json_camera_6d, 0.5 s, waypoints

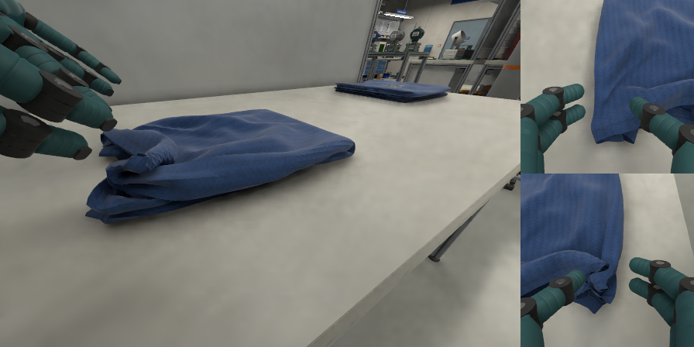R -122 -43 124, 53 49 69, 51 47 -72, 44, tips 0 -31 146, 12 30 147, -12 30 147. L -231 -132 271, 61 42 67, 49 46 -74, 44, tips 0 31 145, 12 -31 147, -12 -30 146. Base. Head 0 32. Camera 933, 0 -85 -53
{"right": {"position": [-0.122, -0.043, 0.124], "rotation": [0.679, -0.734, 0.000, 0.507, 0.469, -0.723], "gripper": 0.044, "thumb": [0.000, -0.031, 0.146], "index": [0.012, 0.030, 0.147], "middle": [-0.012, 0.030, 0.147]}, "left": {"position": [-0.231, -0.132, 0.271], "rotation": [0.618, -0.783, -0.074, 0.495, 0.460, -0.737], "gripper": 0.044, "thumb": [0.000, 0.031, 0.145], "index": [0.012, -0.031, 0.147], "middle": [-0.012, -0.030, 0.146]}, "base": [0.000, 0.000, 0.000], "head": [-0.001, 0.560]}

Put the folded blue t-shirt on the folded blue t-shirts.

{"right": {"position": [-0.016, -0.138, 0.128], "rotation": [0.849, -0.423, 0.316, 0.503, 0.464, -0.729], "gripper": 0.044, "thumb": [0.000, -0.031, 0.146], "index": [0.012, 0.030, 0.147], "middle": [-0.012, 0.030, 0.147]}, "left": {"position": [-0.138, -0.230, 0.281], "rotation": [0.853, -0.409, 0.325, 0.499, 0.457, -0.736], "gripper": 0.045, "thumb": [0.000, 0.031, 0.145], "index": [0.012, -0.030, 0.147], "middle": [-0.012, -0.030, 0.146]}, "base": [0.000, 0.000, 0.000], "head": [-0.001, 0.560]}
